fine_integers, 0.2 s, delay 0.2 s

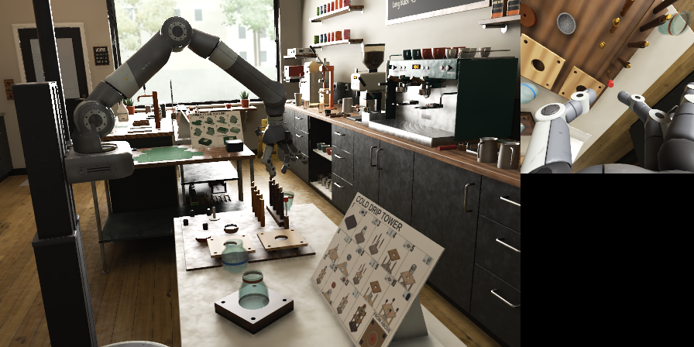R 686 -20 1031, 3 1 -100, 90 44 3, 37, tips 0 -31 176, 30 125 157, 0 29 178, -30 122 159. Base. Camera 119 -1527 1427, 30 92 -25, 95 -32 -4
68648,-1976,103135,16555,26441,422,3702,0,-3142,17602,3034,12474,15692,0,2890,17796,-3034,12196,15945,0,0,0

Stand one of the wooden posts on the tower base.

71739,3731,100304,16532,26415,603,3774,0,-3189,17613,3034,12509,15712,0,2927,17806,-3034,12584,15558,0,0,-2
